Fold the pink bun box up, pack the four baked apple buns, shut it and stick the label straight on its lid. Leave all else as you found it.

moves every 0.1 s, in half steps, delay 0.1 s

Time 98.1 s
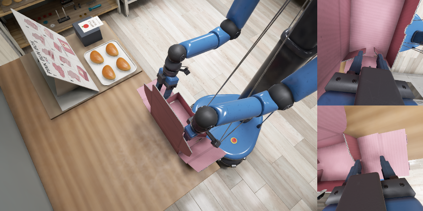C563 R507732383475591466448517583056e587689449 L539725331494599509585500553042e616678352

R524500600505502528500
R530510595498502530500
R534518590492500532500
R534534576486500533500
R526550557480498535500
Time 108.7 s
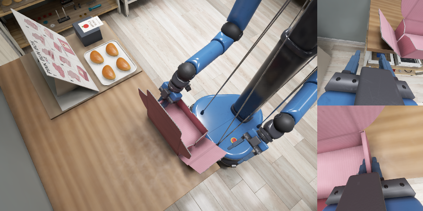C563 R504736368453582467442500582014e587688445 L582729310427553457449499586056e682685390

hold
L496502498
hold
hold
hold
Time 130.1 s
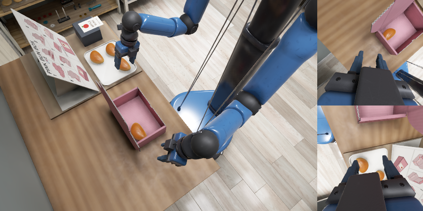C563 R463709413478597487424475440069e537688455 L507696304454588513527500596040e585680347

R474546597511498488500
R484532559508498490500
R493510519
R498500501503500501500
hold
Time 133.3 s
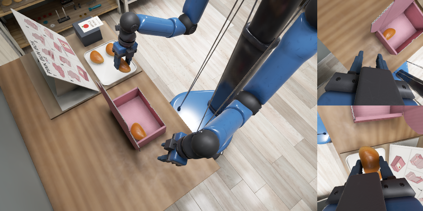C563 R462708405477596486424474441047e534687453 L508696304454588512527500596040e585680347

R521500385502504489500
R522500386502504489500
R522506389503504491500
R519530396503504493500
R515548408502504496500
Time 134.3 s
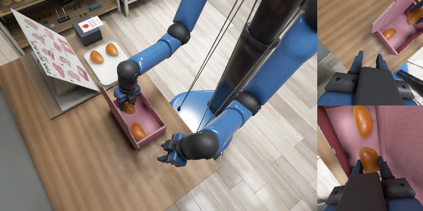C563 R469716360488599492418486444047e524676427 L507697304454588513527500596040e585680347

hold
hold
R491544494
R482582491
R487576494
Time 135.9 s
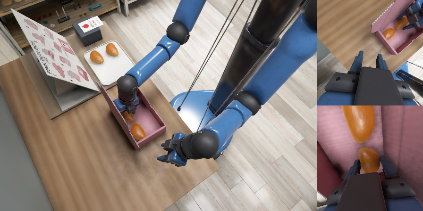C563 R467737359488599492418486444062e523675426 L507696304454588513527500596040e585680347

R502396503
R509382518498500501500
R513394542499500503508
R494424574498502504500
R471454601496502505500
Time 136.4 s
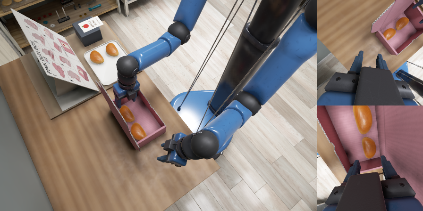C563 R468712365487599491418484445062e524677429 L507696304454588513527500596040e585680347

R461478615499502506500
R462492619502504506500
R463500621503504508500
R462500619503504508500
R464500618502504506500
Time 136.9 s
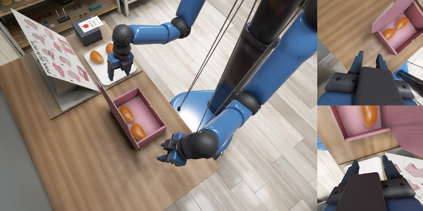C563 R458708397480598491418478447070e527684445 L507696304454588513527500596040e585680347

R465500620503504505500
R465500620503504505500
R462500619503504505500
R464506618504504502500
R464514615505504497500
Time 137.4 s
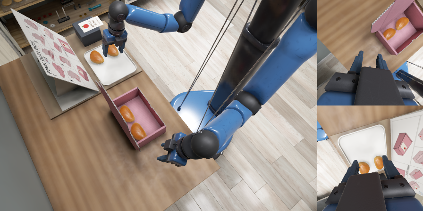C563 R448708429476597493417476450070e530687457 L507696304454588513527500596040e585680347

R465532610507502488500
R468544599509502484500
R481532561505502489500
hold
hold
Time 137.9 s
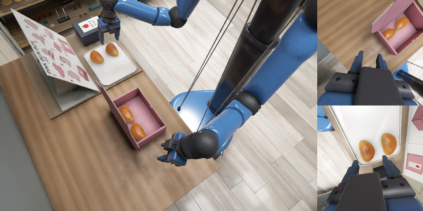C563 R441716453485599497414485451070e525685463 L507696304455588512527500596040e585680347

hold
hold
hold
R498532501503500483500
R498562501505502468500
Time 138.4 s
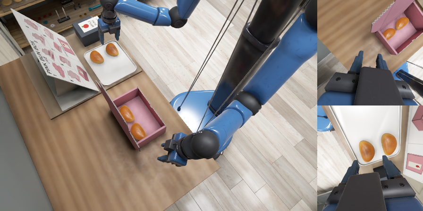C563 R441716452484599498414485451070e525685463 L507696304454588513527500596040e585680347

R499564498503502476500
R501554497
R502546499
R503540501498500501478
R503524501
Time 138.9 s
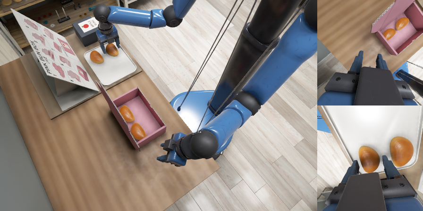C563 R440732452500600500413500451070e519683462 L507697304455588513527500596040e585680347

hold
hold
hold
hold
hold
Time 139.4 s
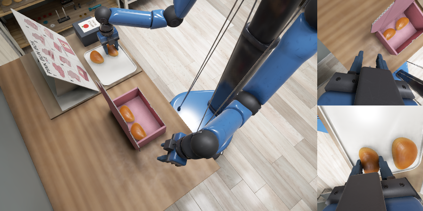C563 R441735452500600500413500451048e520684462 L507696304454588513527500596040e585680347

hold
hold
R500446500
R503396493501500504500
R519392463495498518500
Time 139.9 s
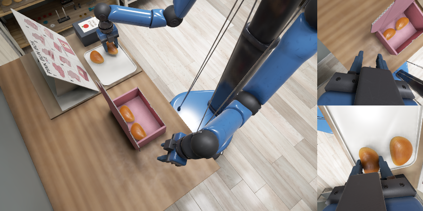C563 R441727452499600500413499451048e520683462 L507696304454588513527500596040e585680347

R535412431491498530500
R548436410491498530500
R555456398491498526500
R556478390490496514500
R555494388492496503500
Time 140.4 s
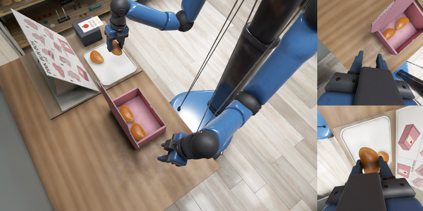C563 R452708431476597492417475451048e532687459 L508696304454588513527500596040e585680347

R555500388495496496500
R555500388494496494500
R557500387494496494500
R559498386496496493500
R559498386496496491500
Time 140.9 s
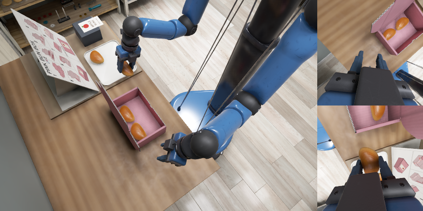C563 R465708403479597487418475449048e536687453 L507696304455588512527500596040e585680347

R559500386496496491500
R557500387496496491500
R555500388496496491500
R555508388502498489500
R556518390508498487500
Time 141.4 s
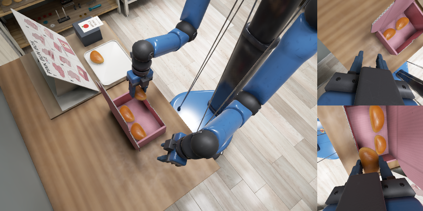C563 R483709369488598485418482447048e534684439 L507696304455588512527500596040e585680347

R551528401517498486500
R546536411523496484500
R530528441518498488500
R510510476
hold
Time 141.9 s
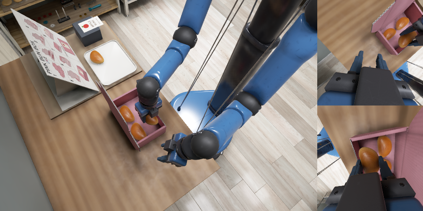C563 R494716347500600501417500444048e530672418 L507697303454588513527500596040e585680347

R501498504
hold
hold
hold
R501544497
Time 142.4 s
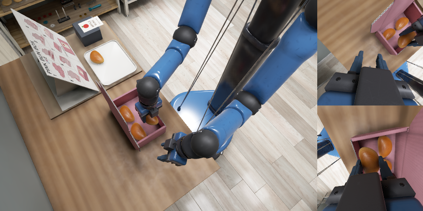C563 R494716347500600500417500444048e530672417 L507696304454588512527500596040e585680347

R499582498
R501578502
R501556502
R501548502
R500542500500500500512
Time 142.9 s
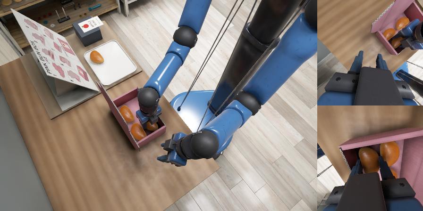C563 R494732347500600500417500444048e530673418 L507696304454588513527500596040e585680347

R500524500
R500506500
hold
hold
hold
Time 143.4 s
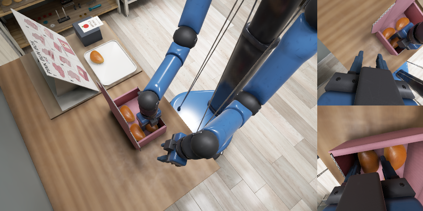C563 R494738347500600500417500444060e530673418 L507696304454588513527500596040e585680347

hold
hold
R500450500
R498400501
R496384508497500502500
R486396522493500504509
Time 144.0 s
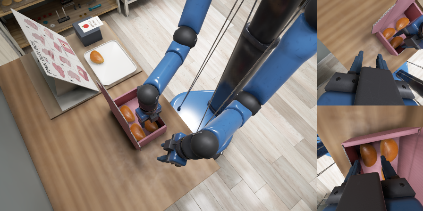C563 R493724347500600500417499444060e530673418 L507696304454588513527500596040e585680347

R463424549488498508500
R442452575482498512500
R431476592484498513500
R428488597493498512500
R426494595499498510500
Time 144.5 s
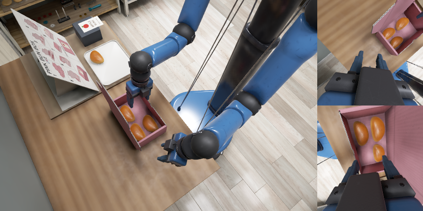C563 R480709365490599487419485443069e530680431 L507696304454588513527500596040e585680347

R428498594503498508500
R430500593503498505500
R430500593503498505500
R428500594502498506500
R428500594502498506500
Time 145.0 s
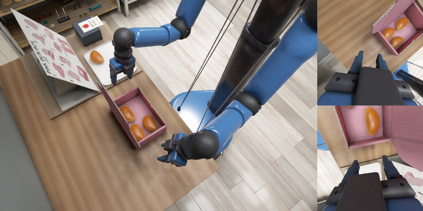C563 R463708388485598488421481442069e527683442 L507696304454588513527500596040e585680347

R428498594503498505500
R427498592505498504500
R429500591505498504500
R430502593504498502500
R430508593505498497500
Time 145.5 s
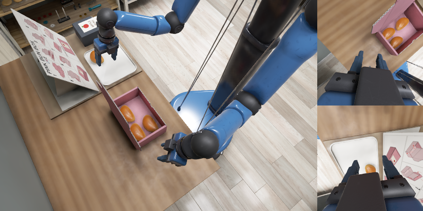C563 R441709416482598490423480439069e520682450 L507696304454588513527500596040e585680347

R430518590506498491500
R433532586507498486500
R440540579507498481500
R465526548506498487500
hold
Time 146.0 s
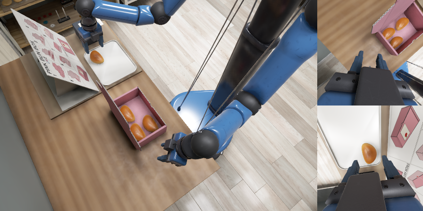C563 R423716440494600495423492437069e505675456 L507696304454588512527500596040e585680347

hold
hold
R502498499
hold
hold
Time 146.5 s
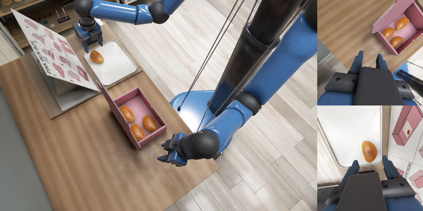C563 R423716440495600496423493436069e503674457 L508696304454588513527500596040e585680347

R497500499
R497500499
hold
hold
hold
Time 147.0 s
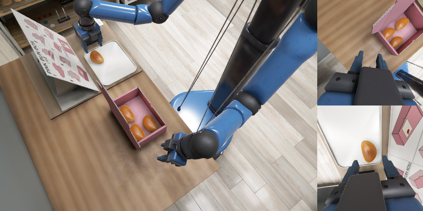C563 R422716440495600496423493436069e502673457 L507696304454588513527500596040e585680347

R499544498
R498586497500502500500
R498590497
R498568497
R499536498
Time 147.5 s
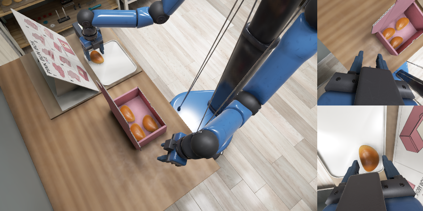C563 R422732439495600496423493437069e503674456 L507696304454588512527500596040e585680347

hold
hold
R501498502500500500479
R501500502
hold
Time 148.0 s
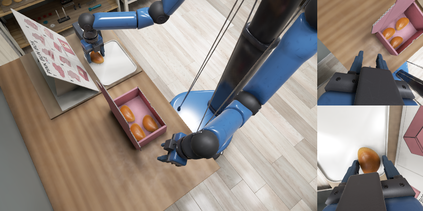C563 R422735439495600496423493437069e503674456 L507696304454588513527500596040e585680347

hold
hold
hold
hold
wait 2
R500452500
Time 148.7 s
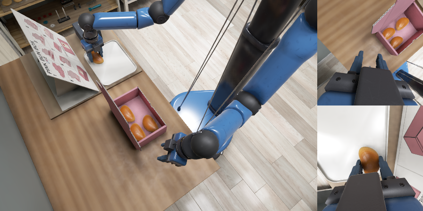C563 R422735439495600496423493437048e503674456 L507696304454588513527500596040e585680347

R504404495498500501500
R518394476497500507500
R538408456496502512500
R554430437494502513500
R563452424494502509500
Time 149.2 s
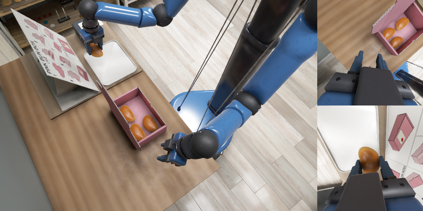C563 R427713432488599494423486438052e507676455 L507696304455588513527500596040e585680347

R568476418493502504500
R570492414494504502500
R571500412494504499500
R571500412494502499500
R572500413494502499500
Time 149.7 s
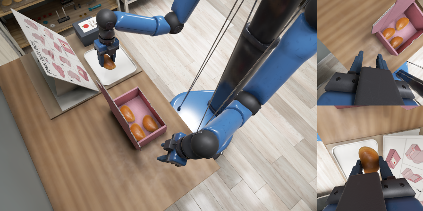C563 R444708412484598489422481441048e520682449 L507696304455588513527500596040e585680347

R572500413496502498500
R572500413495502496500
R572500413495502496500
R570506414499502496500
R569514416503502493500
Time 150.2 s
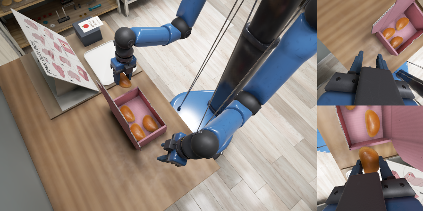C563 R466709385486598486420480443048e528683443 L507696304454588512527500596040e585680347

R566530419505502489500
R559544429508502487500
R534530458506502491500
R511508488
R500498500
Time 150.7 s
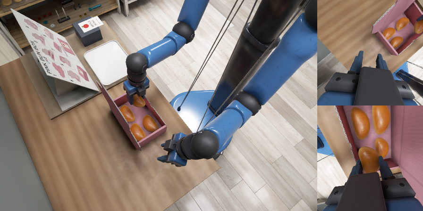C563 R479716368493599492418490444048e530681434 L507697304454588513527500596040e585680347

R499498503
hold
hold
R501544502510500493500
R501582504517498486500
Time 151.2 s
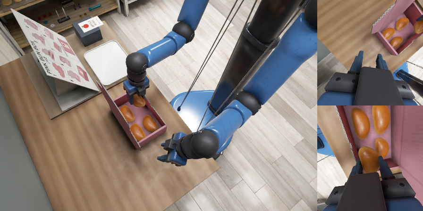C563 R479717368494600492418491444048e530681434 L507696304454588512527500596040e585680347

R499578503512498489500
R500556500
R501546502
R502540503499500503512
R501522502
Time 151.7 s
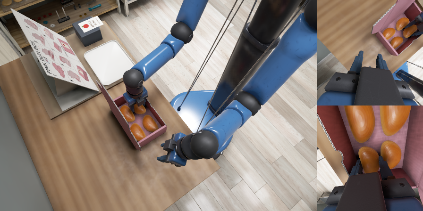C563 R479736369500600500418500443048e528680432 L507697304455588513527500596040e585680347

R502506499500500500500
hold
hold
hold
hold
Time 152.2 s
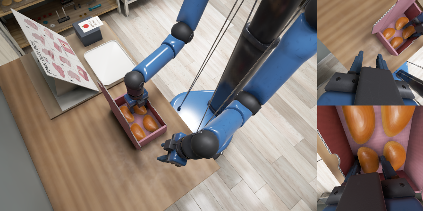C563 R480738369500600500418500443060e528680432 L507696304454588513527500596040e585680347

hold
R500446500 L492500496497520495500
R498394501497502502500 L482500488493538490500
R493386507484508506500 L478500486494544487500
R485404517473516506480 L477500487494546487500
R471434536472530497500 L475498488492546488500
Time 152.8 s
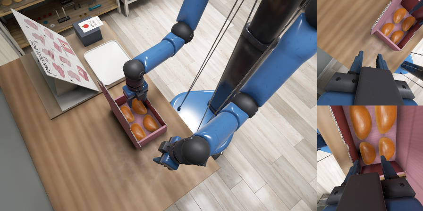C563 R479723369498600497417497444060e529680433 L505697302462591518544501590040e578675342

R456460553476544485500 L471496493493544490500
R441474563478550478500 L457498505496544491500
R432474567479544480500 L448498516499542491500
R420468563486522486500 L465500512498526494500
R407460555492496491500 L489500505
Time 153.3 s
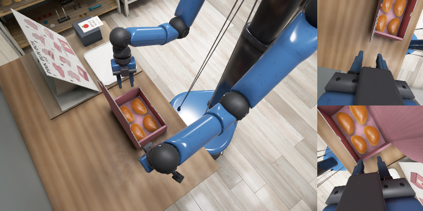C563 R466708383502596472402497482040e524682444 L494696302483595527580498560040e564662335

R399458536494472502500
R401460514496456508500
R423470479503452501500
R447480449510452493500
R467488447510462493500 L499500498
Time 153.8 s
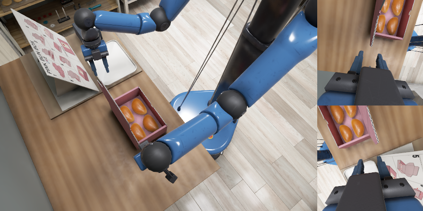C563 R441698390513594469410498457040e501669440 L493696302485595527582497557040e562660335

R486492471505482497500
hold
R503498501499500503500
hold
hold
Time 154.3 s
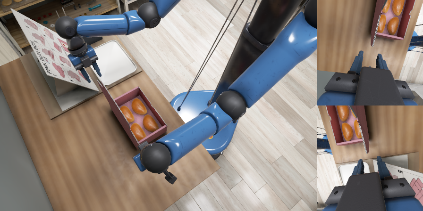C563 R436697383520595477419503442040e493658433 L493697302485595527582497557040e562660335

R514500481500500500490 L486500519500500500490
R528500462500502500500 L472500538500502500500
R534500458 L469500547
R533500463 L474498544
R522498478498500501500 L485498527499502503470
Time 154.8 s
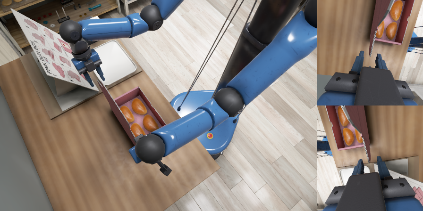C563 R440697378520595476418503443040e496659431 L489697307485595527583497556036e560661338

R507498493498500501470
L501500502500500500500
L500500500
hold
R501500502500504500500 L501500502500496500500
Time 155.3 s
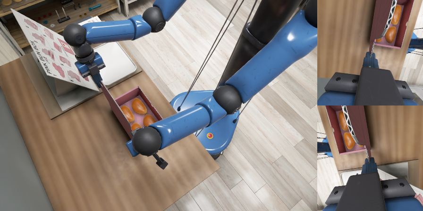C563 R444696374519595476418502443003e498660430 L486696312484595527583498556002e559661340

R509500506498522501500 L507500507498480501500
R516500509498538504500 L515500512498462504500
R521500510496546505500 L517500515498452504500
R521500510498550504500 L516500516498450504500
R522500507497550502500 L514502517499452503500
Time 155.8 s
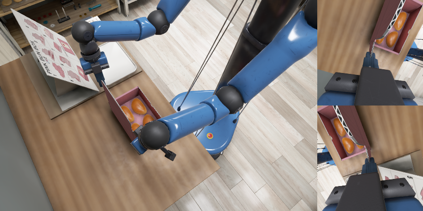C563 R445696375512595472408500460002e503667433 L488696314478595522571500571002e565668344

R519502504497548502500 L511502517499452503500
R521502503497548502500 L511502519499450503500
R523502502495548503500 L511502519499452506500
R523502502493548504500 L510504522499452506500
R523502499495548503500 L509504521499452506500
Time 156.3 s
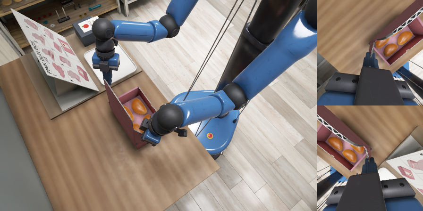C563 R452697376493594467401496510002e515676438 L491697319466594505526504596002e573677352

R522504497494548502500 L507504522502452506500
R521504496492548503500 L504504521502452506500
R520504494492546503500 L502504521501454509500
R520504494491546504500 L502504521501454509500
R520504494489546502500 L500506522502454511500
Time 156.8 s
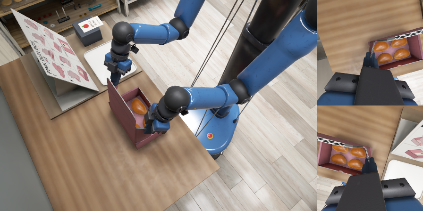C563 R457698376476592468414495550002e526682441 L493697324461591489485505599002e580682361

R519504492489546502500 L500506522502454511500
R518506491488546503500 L499506520503454512500
R519508492484542506500 L499508520501456516500
R523518502481526518500 L511518519492472524500
R528526513475510531500 L523526520482492534500
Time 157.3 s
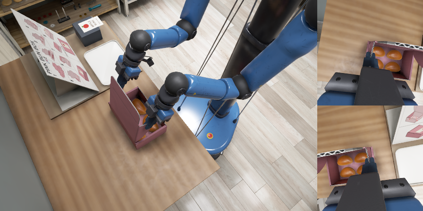C563 R463699374458586473447501585002e535685443 L493699330459586470440499580002e585685368

R531534520473500539500 L531534520475502538500
R527536523475496538500 L529536519472502538500
R522538519476496540500 L524538515472502538500
R516542516476498540500 L519540511471504536500
R511542512477498537500 L516540506472504533500
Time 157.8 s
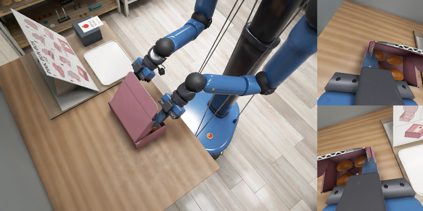C563 R470707378431558456448504585002e555690467 L500707335434558452439496579002e615690377

R508538512480498535500 L512538504475502531500
R507530507486498526500 L508530504482502524500
R505516504493498512500 L505516504
R503504501
L500500500500500500500
